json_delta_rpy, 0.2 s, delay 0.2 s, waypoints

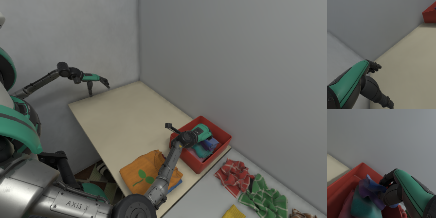R 683 -274 117, 50 0 -87, 87 1 50, 7, tips 12 39 123, 22 60 125, 4 62 125, -12 58 122, -27 58 109. L 426 317 164, 21 1 -98, -98 0 -21, 96, tips 15 10 124, 21 -104 125, 4 -104 125, -12 -105 122, -28 -103 103. Base. Camera 166 -516 707, 54 55 -63, 76 -65 8

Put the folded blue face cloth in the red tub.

{"right": {"position": {"x": -24.9, "y": 1.7, "z": -5.0}, "rotation": {"roll": -0.3, "pitch": 5.4, "yaw": 0.0}, "grip": 0.00, "thumb": {"thumb_x": 4.0, "thumb_y": 14.3, "thumb_z": -5.2}, "index": {"index_x": -0.7, "index_y": -9.4, "index_z": -3.3}, "middle": {"middle_x": 0.2, "middle_y": -5.6, "middle_z": -2.1}, "ring": {"ring_x": -0.1, "ring_y": -0.5, "ring_z": -0.3}, "little": {"little_x": 0.1, "little_y": 0.9, "little_z": 0.0}}, "left": {"position": {"x": -0.1, "y": 0.7, "z": -0.5}, "thumb": {"thumb_x": 0.1, "thumb_y": 0.1, "thumb_z": 0.0}, "index": {"index_x": -0.1, "index_y": 0.6, "index_z": 0.1}, "middle": {"middle_x": 0.1, "middle_y": -0.2, "middle_z": 0.0}, "ring": {"ring_x": 0.1, "ring_y": -0.2, "ring_z": 0.0}, "little": {"little_x": 0.2, "little_y": 0.4, "little_z": 0.1}}, "base": {"forward": 0.1, "left": 0.2, "turn_left": 0.0}}
